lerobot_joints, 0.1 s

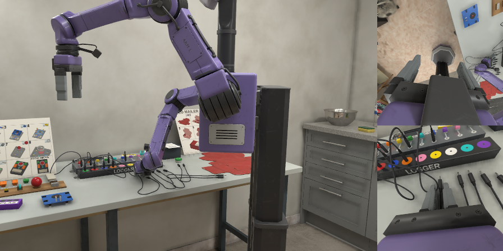R joints 80 48 46 110 -121 -114 6, 446 -371 19, 48 -70 -53, -83 -56 0, 19. L joints 156 0 15 79 22 -93 43, 537 151 429, 0 0 -100, 0 -100 0, 94. Torso joints 833. Base. Camera 79 1150 503, 8 -98 -16, -100 -8 1
{"right_j1.pos": 80.3, "right_j2.pos": 47.6, "right_j3.pos": 45.7, "right_j4.pos": 110.2, "right_j5.pos": -121.1, "right_j6.pos": -114.3, "right_j7.pos": 6.3, "right_grip.pos": 20, "left_j1.pos": 155.8, "left_j2.pos": -0.5, "left_j3.pos": 15.2, "left_j4.pos": 79.0, "left_j5.pos": 21.7, "left_j6.pos": -92.7, "left_j7.pos": 43.1, "left_grip.pos": 100, "t1.pos": 832.7, "forward.pos": 0.0, "left.pos": 0.0, "turn_left.pos": 0.0}

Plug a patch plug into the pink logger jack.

{"right_j1.pos": 80.7, "right_j2.pos": 48.0, "right_j3.pos": 45.3, "right_j4.pos": 109.8, "right_j5.pos": -122.0, "right_j6.pos": -113.0, "right_j7.pos": 5.3, "right_grip.pos": 20, "left_j1.pos": 155.8, "left_j2.pos": -0.4, "left_j3.pos": 15.2, "left_j4.pos": 78.9, "left_j5.pos": 21.7, "left_j6.pos": -92.7, "left_j7.pos": 43.1, "left_grip.pos": 100, "t1.pos": 832.7, "forward.pos": 0.0, "left.pos": 0.0, "turn_left.pos": 0.0}
